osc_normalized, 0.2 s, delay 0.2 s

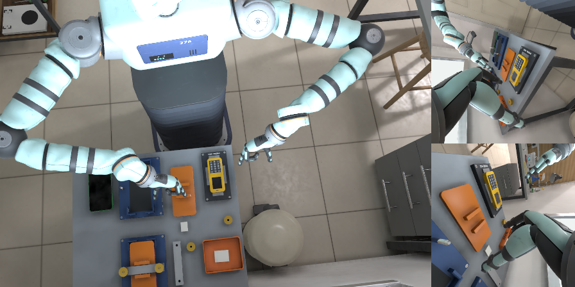R 473 -93 90, 50 -4 -87, 8 100 0, 55, tips 12 -7 104, 13 84 105, 5 37 62. L 420 181 124, 49 -4 -87, 7 100 0, 55, tips 13 7 104, 13 -86 105, 5 -36 63. Camera 621 18 1179, -25 5 -97, 18 98 0

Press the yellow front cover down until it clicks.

done
